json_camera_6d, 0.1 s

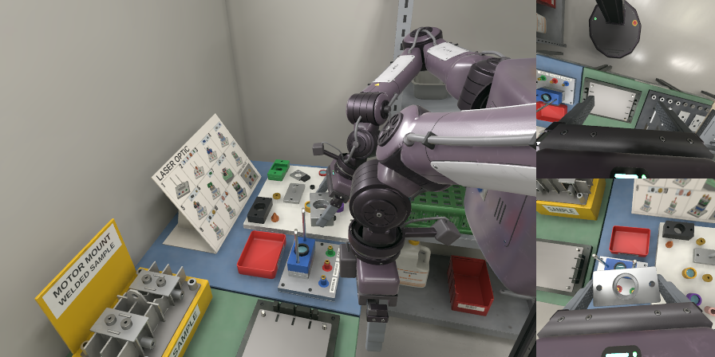R 134 74 942, -41 74 53, 6 -56 83, 104. L 152 191 552, 9 83 55, -12 56 -82, 110. Base. Camera 782, -9 -82 -56
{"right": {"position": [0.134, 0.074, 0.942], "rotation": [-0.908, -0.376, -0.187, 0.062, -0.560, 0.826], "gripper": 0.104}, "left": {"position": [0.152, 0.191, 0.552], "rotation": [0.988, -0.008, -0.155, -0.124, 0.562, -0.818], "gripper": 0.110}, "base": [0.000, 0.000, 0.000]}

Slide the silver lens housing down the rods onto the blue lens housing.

{"right": {"position": [0.123, 0.077, 0.923], "rotation": [-0.892, -0.443, -0.087, 0.200, -0.560, 0.804], "gripper": 0.094}, "left": {"position": [0.152, 0.191, 0.552], "rotation": [0.988, -0.008, -0.155, -0.123, 0.563, -0.817], "gripper": 0.110}, "base": [0.000, 0.000, 0.000]}
